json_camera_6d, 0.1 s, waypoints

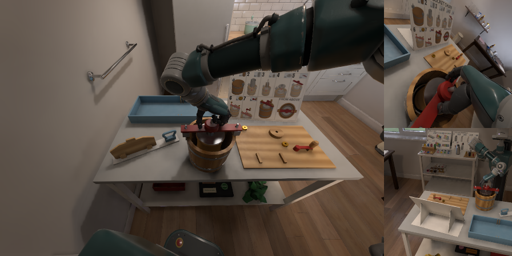R 69 -16 462, 1 70 72, 96 -21 19, 65, tips 15 6 124, 24 87 126, 6 87 126, -10 41 64, -22 40 58. Base. Camera 541, 0 -68 -73
{"arm": {"position": [0.069, -0.016, 0.462], "rotation": [-0.282, -0.685, 0.671, 0.959, -0.206, 0.193], "gripper": 0.065, "thumb": [0.015, 0.006, 0.124], "index": [0.024, 0.087, 0.126], "middle": [0.006, 0.087, 0.126], "ring": [-0.010, 0.041, 0.064], "little": [-0.022, 0.040, 0.058]}, "base": [0.000, 0.000, 0.000]}

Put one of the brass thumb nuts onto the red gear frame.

{"arm": {"position": [0.069, -0.017, 0.462], "rotation": [-0.282, -0.685, 0.671, 0.959, -0.206, 0.193], "gripper": 0.065, "thumb": [0.015, 0.007, 0.124], "index": [0.024, 0.086, 0.126], "middle": [0.006, 0.086, 0.125], "ring": [-0.010, 0.041, 0.065], "little": [-0.022, 0.040, 0.058]}, "base": [0.000, 0.000, 0.000]}
